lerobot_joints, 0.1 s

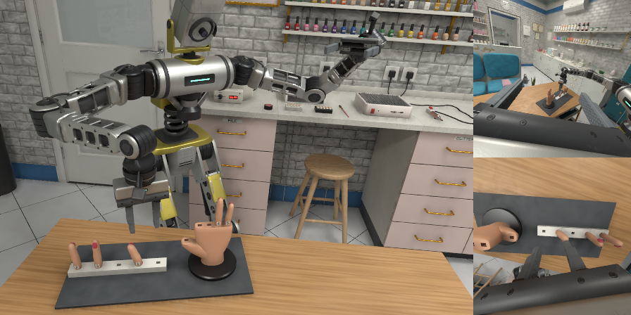R joints 79 62 -77 88 -95 93 37, 474 -367 144, 0 0 -100, -19 -98 0, 45. L joints 65 52 -12 79 -50 86 -43, 469 277 498, 23 -97 -7, -97 -23 -7, 110. Torso joints 367. Base. Camera 1105 -602 651, -70 55 -45, 59 80 6
{"right_j1.pos": 79.4, "right_j2.pos": 61.6, "right_j3.pos": -76.9, "right_j4.pos": 88.4, "right_j5.pos": -95.1, "right_j6.pos": 93.5, "right_j7.pos": 37.1, "right_grip.pos": 41, "left_j1.pos": 65.3, "left_j2.pos": 52.4, "left_j3.pos": -11.5, "left_j4.pos": 79.4, "left_j5.pos": -49.5, "left_j6.pos": 85.9, "left_j7.pos": -43.5, "left_grip.pos": 100, "t1.pos": 367.2, "forward.pos": 0.0, "left.pos": 0.0, "turn_left.pos": 0.0}

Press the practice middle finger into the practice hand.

{"right_j1.pos": 77.7, "right_j2.pos": 67.7, "right_j3.pos": -76.7, "right_j4.pos": 89.7, "right_j5.pos": -94.6, "right_j6.pos": 91.6, "right_j7.pos": 7.6, "right_grip.pos": 41, "left_j1.pos": 65.3, "left_j2.pos": 52.4, "left_j3.pos": -11.5, "left_j4.pos": 79.5, "left_j5.pos": -49.5, "left_j6.pos": 85.9, "left_j7.pos": -43.4, "left_grip.pos": 100, "t1.pos": 367.2, "forward.pos": -0.2, "left.pos": 0.0, "turn_left.pos": 0.0}
